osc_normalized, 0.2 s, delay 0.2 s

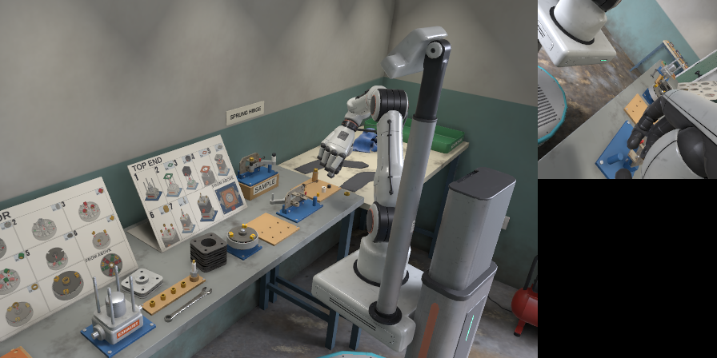R 472 -245 123, 15 14 -98, -35 93 8, 17, tips 24 38 154, 24 93 155, 9 62 103, -14 58 92, -30 56 83. Base. Camera -521 1084 875, 64 -63 -43, -68 -73 5

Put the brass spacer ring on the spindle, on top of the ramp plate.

[0.015, -0.286, -0.140, -0.071, 0.088, -0.076, 0.72, 0.000, 0.000, 0.000, 0.000, 0.000, 0.000, 0.000, 0.000, 0.000, 0.000, 0.000, 0.000, 0.000, 0.000, 0.000, 0.000, 0.000, 0.000]
